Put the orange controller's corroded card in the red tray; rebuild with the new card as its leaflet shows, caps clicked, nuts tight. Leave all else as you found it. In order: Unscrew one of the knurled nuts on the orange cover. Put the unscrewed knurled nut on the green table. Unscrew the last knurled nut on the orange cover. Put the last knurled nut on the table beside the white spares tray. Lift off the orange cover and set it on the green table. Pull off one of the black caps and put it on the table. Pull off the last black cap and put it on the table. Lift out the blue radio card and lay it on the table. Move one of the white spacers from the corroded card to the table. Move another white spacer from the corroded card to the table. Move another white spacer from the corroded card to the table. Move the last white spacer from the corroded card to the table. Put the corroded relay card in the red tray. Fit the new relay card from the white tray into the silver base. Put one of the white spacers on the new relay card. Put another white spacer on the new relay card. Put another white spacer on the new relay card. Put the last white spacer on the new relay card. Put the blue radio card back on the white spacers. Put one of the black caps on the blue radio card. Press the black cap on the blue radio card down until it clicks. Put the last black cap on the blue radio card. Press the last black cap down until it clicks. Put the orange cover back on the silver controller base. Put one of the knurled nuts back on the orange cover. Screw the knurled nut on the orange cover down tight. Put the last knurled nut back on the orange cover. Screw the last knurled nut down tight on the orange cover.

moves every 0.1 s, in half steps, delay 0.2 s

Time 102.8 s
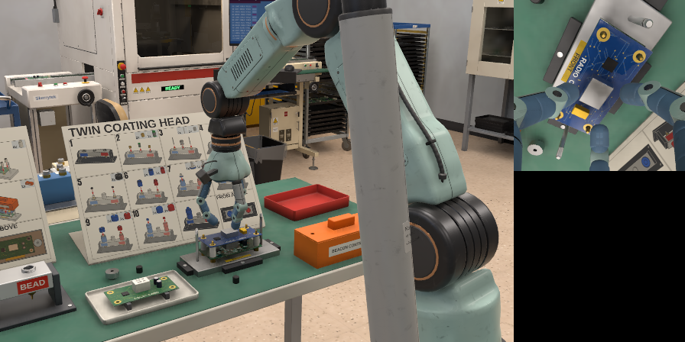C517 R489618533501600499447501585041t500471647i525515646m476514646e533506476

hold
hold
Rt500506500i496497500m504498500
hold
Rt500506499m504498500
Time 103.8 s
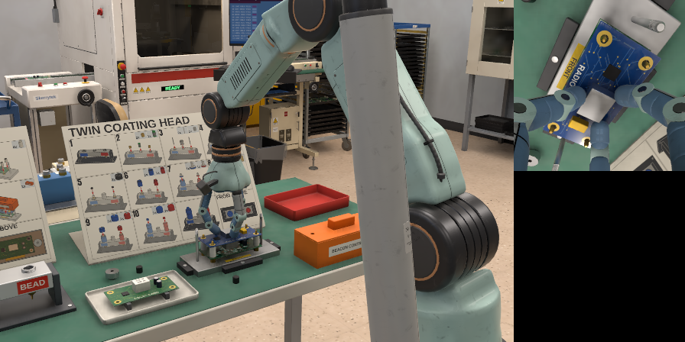C517 R489619533500600500447500585031t500478647i521512647m479512647e533507476

R500494500t500511495i486492493m514492493
R500462500i487493494m513492494
R502424502
R514404512
R528406526500500500500t500509497i489493496m511493495
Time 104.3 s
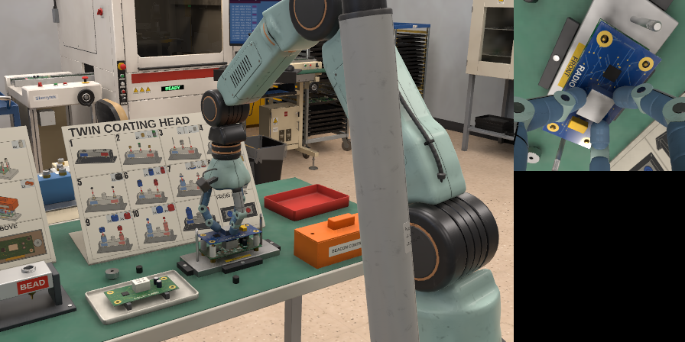C517 R489614533500600500447500585028t500479646i519511646m480512646e535504473

R550430546t500510496i488493495m513492494
R570458564
R578490574
R580514574
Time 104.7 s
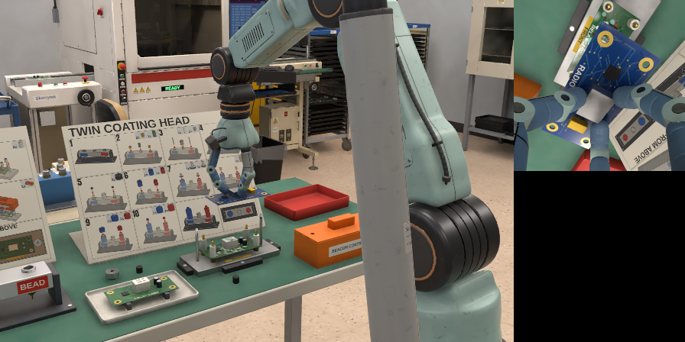C517 R498596540500600500447500585028t500479646i519511646m480512646e541501472

R578532572
R576544570
R570556566
R562570558
